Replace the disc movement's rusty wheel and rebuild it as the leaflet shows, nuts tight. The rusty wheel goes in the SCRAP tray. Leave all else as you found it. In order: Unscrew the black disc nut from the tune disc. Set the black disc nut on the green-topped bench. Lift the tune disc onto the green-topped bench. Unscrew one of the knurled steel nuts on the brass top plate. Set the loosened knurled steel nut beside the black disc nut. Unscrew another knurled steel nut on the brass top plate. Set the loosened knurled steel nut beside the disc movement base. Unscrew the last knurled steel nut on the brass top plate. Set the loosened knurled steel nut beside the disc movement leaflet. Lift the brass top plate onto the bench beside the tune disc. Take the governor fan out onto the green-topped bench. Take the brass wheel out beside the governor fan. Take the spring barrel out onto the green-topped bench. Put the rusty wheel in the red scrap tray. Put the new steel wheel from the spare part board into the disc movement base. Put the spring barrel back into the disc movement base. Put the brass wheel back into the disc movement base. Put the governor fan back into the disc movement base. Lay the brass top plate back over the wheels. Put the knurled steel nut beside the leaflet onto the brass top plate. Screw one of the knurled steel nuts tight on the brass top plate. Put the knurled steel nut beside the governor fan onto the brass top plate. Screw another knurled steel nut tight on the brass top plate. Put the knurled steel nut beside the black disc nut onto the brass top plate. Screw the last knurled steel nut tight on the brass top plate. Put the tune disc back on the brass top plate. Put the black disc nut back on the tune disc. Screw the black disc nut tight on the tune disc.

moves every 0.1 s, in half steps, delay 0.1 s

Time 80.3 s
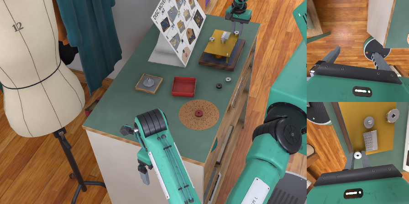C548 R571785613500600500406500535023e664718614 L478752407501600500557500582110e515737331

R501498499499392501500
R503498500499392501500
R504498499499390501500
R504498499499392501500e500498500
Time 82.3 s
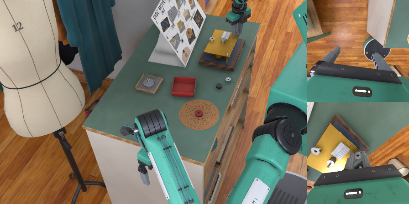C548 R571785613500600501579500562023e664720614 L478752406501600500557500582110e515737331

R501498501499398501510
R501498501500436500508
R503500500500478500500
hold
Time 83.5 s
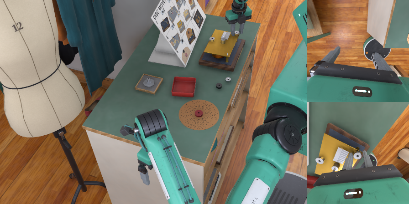C548 R571785613500600500598500518031e664719614 L478752406501600500557500582110e515737331

R501500499501608501500
R503500500501608501500e500498500
R503498500500608500500
R501498499500608500500
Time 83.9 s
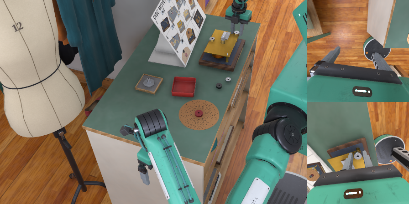C548 R571785613500600500580500440031e664719614 L478752406501600500557500582110e515737331

R501500499500610500500e494496500
R501498499500608500500
R501496499501608499500
R503498500501610499500e497494500
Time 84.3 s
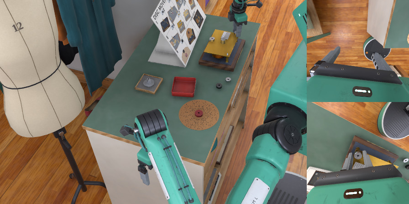C548 R571785613500600500510500400031e664719614 L478752406501600500557500582110e515737331

R503500500500610500500
R501498499500608500500
R501500499501608499500e497492500
R501498499501610499500
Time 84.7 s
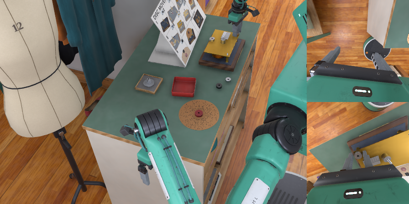C548 R571785613500600499432500426031e664719614 L478752406501600500557500582110e515737331

R501498499501608499500
R503498500500610500500
R503498500500608500500e497494500
R503498500501608499500
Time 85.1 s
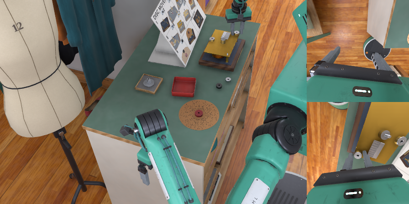C548 R571785613500600499400500501031e664718614 L478752406501600500557500582110e515737331

R501498499501608499500
R501500499500608500500
R501498499500602500500e497496500
R501498499500562500500
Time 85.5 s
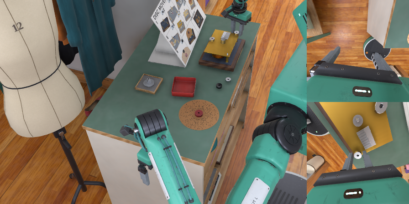C548 R571785613500600499432500574031e664718614 L478752406501600500557500582110e515737331

R501498499500522500500
R503500500500504500500
R503500500500500500469
hold
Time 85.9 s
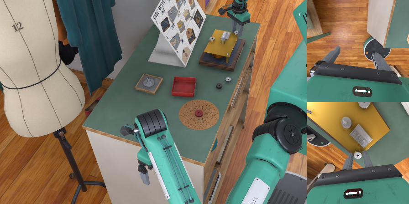C548 R571785613500600500447500585027e664717614 L478752406501600500557500582110e515737331

hold
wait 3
R501498499500454500500
R501498499500408500500e494496500
R501498499500392500500
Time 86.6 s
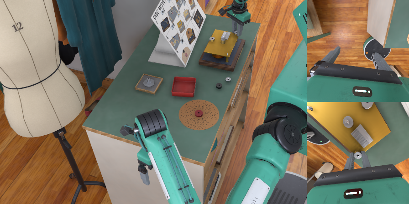C548 R571785613500600499436500577023e664717614 L478752406501600500557500582110e515737331

R501498499499390501500
R501498499499390501500
R501498499499392501500e499500501
R504498499499392501500
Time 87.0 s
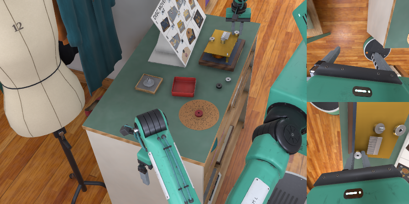C548 R571785613500600500400500504023e664718614 L478752407501600500557500582110e515737331

R504498499499390501500
R504498499499392501500e500500500
R504498499499392501500
R504498499499392501500
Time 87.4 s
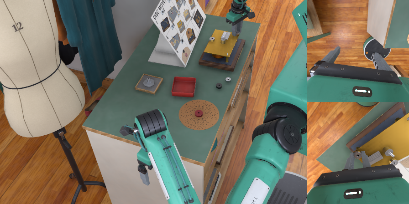C548 R571785613501600500430501429023e664718614 L478752406501600500557500582110e515737331

R504498499499390501500e500502500
R504498499499392501500
R506498500497390500500
R504498501497390500500e497498500
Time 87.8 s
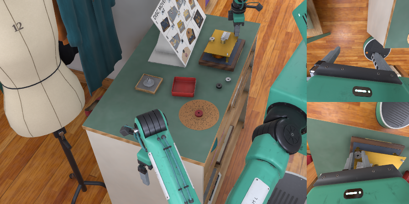C548 R571785613500600501505501400023e664719614 L478752406501600500557500582110e515737331

R504498501497390500500
R504498501500392500500
R504498501500392500500
R504498501500390500500e497496500
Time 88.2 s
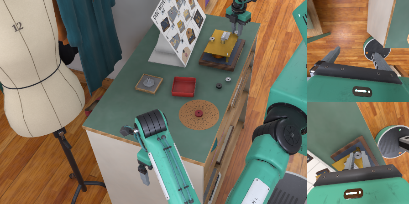C548 R571785612500600500577500437023e664719614 L478752406501600500557500582110e515737331

R504498501500390500500
R503498503500392500500
R503498503500392500500
R503498503500390500500e497496500
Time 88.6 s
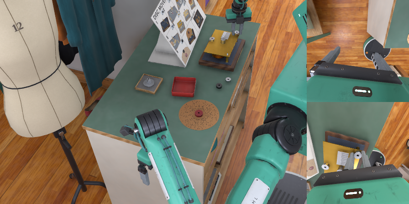C548 R571785612500600501599500515023e664720614 L478752406501600500557500582110e515737331

R503498503500390500500
R503498503500390500500
R501498501500400500510
R501498501500438500508
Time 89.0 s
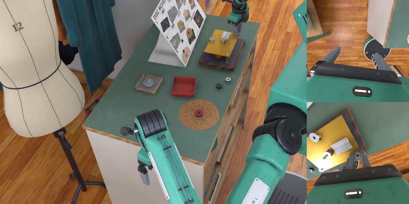C548 R571785613500600501555500584023e665720614 L478752406501600500557500582110e515737331

R503498500499484499500
R503498500500540500500e497494500
R501498499500580500500
R501498499500596500500
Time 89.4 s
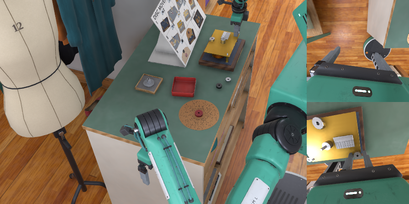C548 R571785613500600500543500590031e665720614 L478752407501600500557500582110e515737331

R501500499500602500500e497494500
R503500500500600500500
R501498499500600500500
R501498499501600499500
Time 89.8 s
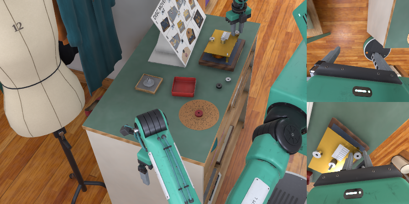C548 R571785613500600500593500537031e664719614 L478752406501600500557500582110e515737331

R503498500501602499500e497492500
R503498500500600500500
R501498499501598501500
R501500499501598501500
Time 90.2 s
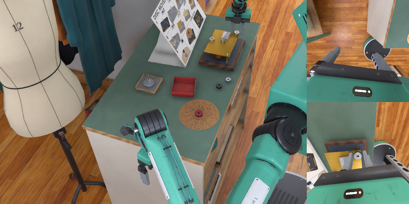C548 R571785613500600500592500462031e664719614 L478752406501600500557500582110e515737331

R501498499500600500500e497494500
R503498500500600500500
R501498501501598499500
R501500499501600499500
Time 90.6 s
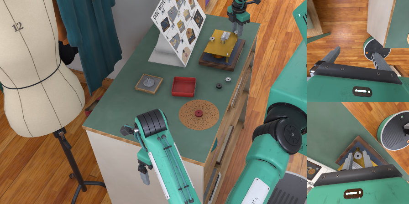C548 R571785613500600500541500409031e664719614 L478752406501600500557500582110e515737331

R501498499500600500500e497494500
R503498500500600500500
R501498499500600500500
R501500499501600499500
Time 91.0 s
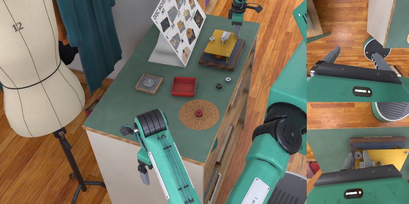C548 R571784613500600500466500406031e664718614 L478752406501600500557500582110e515737331

R501498499501592499500e497492500
R501498499500556500500
hold
hold
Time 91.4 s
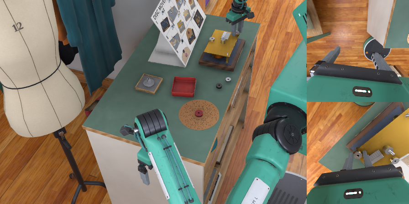C548 R571785613500600499418500443031e664718614 L478752406501600500557500582110e515737331

R503498500500500500469
hold
hold
hold
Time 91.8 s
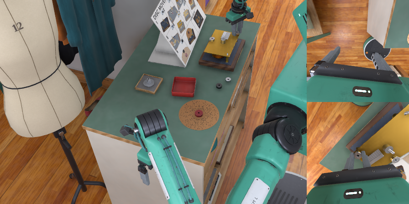C548 R571785613500600499417500444024e664718614 L478752406501600500557500582110e515737331

R503498500500492500500
R503498500501458501500
R503498500501422501500
R503498500500404500500e497496500
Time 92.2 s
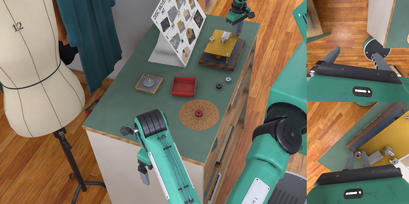C548 R571785613500600500425500433023e664718614 L478752406501600500557500582110e515737331

R503498500500402500500
R503498500500402500500
R503498500499402501500
R503498500499402501500e499502501
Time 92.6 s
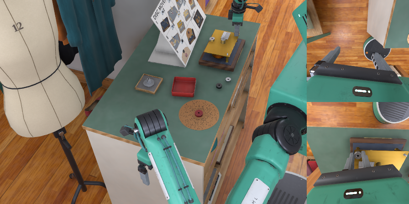C548 R571785613501600500490500401023e664718614 L478752406501600500557500582110e515737331

R503498500499400501500
R503498500499400501500
R503498500500404500500e497498500
R503498500500402500500
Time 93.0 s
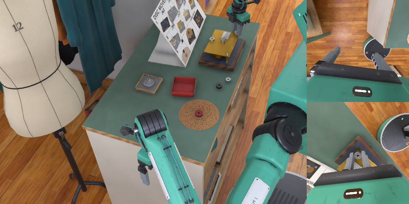C548 R571785613500600500561500420023e664719614 L478752406501600500557500582110e515736331

R503498500499400499500
R503498500499402499500
R503498500499402501500e497498500
R503498500500402500500
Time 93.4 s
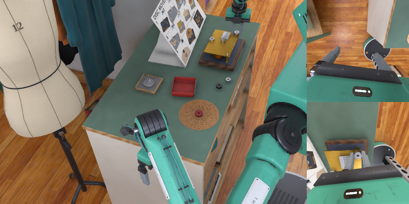C548 R571785613500600501599500484023e664720614 L478752406501600500557500582110e515737331

R503498500500402500500
R503498500500402500500
R503498500500402500500e497496500
R503498500500402500500
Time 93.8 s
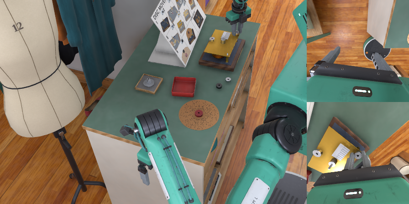C548 R571784613500600501583500556023e665720614 L478752406501600500557500582110e515737331

R503498500500408500500
R503496500500442500500
R503494500
hold
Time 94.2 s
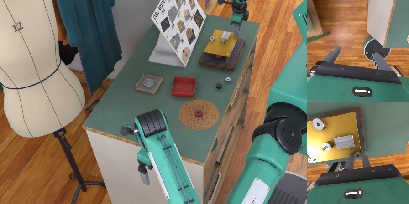C548 R571784613499600500536500593023e665720614 L478752406501600500557500582110e515737331

hold
hold
R503484500
R501470501500504500500
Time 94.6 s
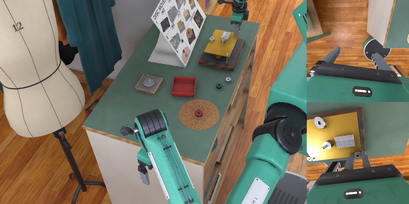C548 R571784613500600500535500594023e665720614 L478752406501600500557500582110e515737331

R496458507499526499500
R489454517499550499500e482478501
R479470532500576500500e475478503
R473496544501596499500e466488505
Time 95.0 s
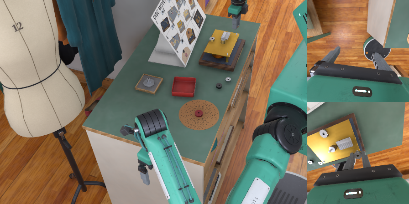C548 R569775616500600500559500581023e663718614 L478752406501600500557500582110e515737331

R471516545501604499500e463490505
R473526544501606501500
R473528541501606501500
R476532541503604500500
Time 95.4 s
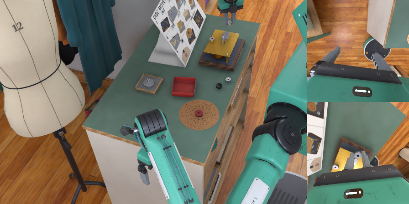C548 R563779626500600499599500515023e656716615 L478752407501600500557500582110e515737331

R474534539503606500500e462498504
R474534539501606501500e459500504
R477534537501604501500e462504504
R479540535500604500500e460504503
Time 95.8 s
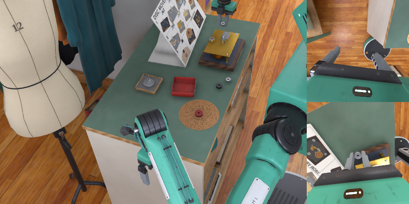C548 R557787635500600500579500439023e648716616 L478752406501600500557500582110e515737331

R480544531500598500500
R484546527503584500500
R491548517503554500500
R497544508501526501500
